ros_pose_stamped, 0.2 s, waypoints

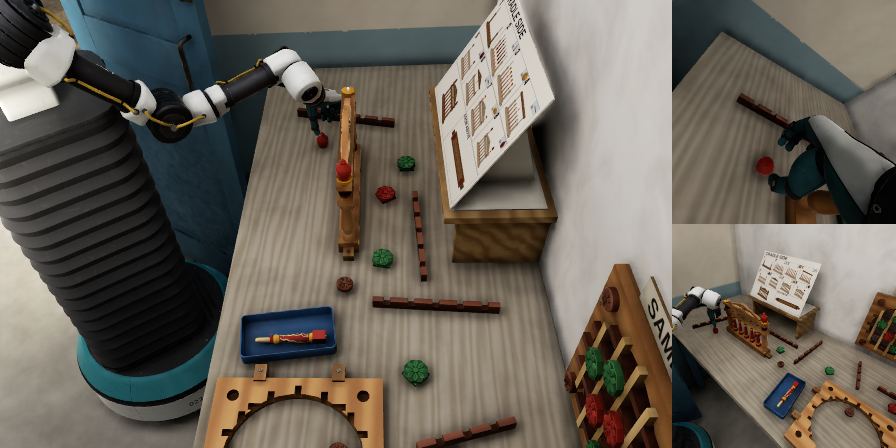R 597 -174 74, 0 0 -100, 81 58 0, 44, tips 15 17 124, 24 76 125, 6 76 125, -10 40 66, -21 39 59. Base. Camera 42 -1302 1024, 31 61 -73, 86 -51 -6
pose: {position: {x: 0.5971, y: -0.1736, z: 0.0742}, orientation: {x: -0.456, y: -0.890, z: 0.001, w: 0.000}}
gripper: {position: 0.0439}
thumb: {thumb_x: 0.0152, thumb_y: 0.0170, thumb_z: 0.1240}
index: {index_x: 0.0240, index_y: 0.0759, index_z: 0.1249}
middle: {middle_x: 0.0060, middle_y: 0.0757, middle_z: 0.1249}
ring: {ring_x: -0.0096, ring_y: 0.0403, ring_z: 0.0659}
little: {little_x: -0.0212, little_y: 0.0390, little_z: 0.0595}
base: {forward: 0.0000, left: 0.0000, turn_left: 0.000}

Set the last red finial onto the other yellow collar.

pose: {position: {x: 0.5970, y: -0.1738, z: 0.0703}, orientation: {x: -0.456, y: -0.890, z: 0.001, w: 0.000}}
gripper: {position: 0.0441}
thumb: {thumb_x: 0.0153, thumb_y: 0.0165, thumb_z: 0.1239}
index: {index_x: 0.0244, index_y: 0.0760, index_z: 0.1250}
middle: {middle_x: 0.0064, middle_y: 0.0763, middle_z: 0.1248}
ring: {ring_x: -0.0097, ring_y: 0.0404, ring_z: 0.0651}
little: {little_x: -0.0209, little_y: 0.0389, little_z: 0.0595}
base: {forward: 0.0000, left: -0.0001, turn_left: -0.001}
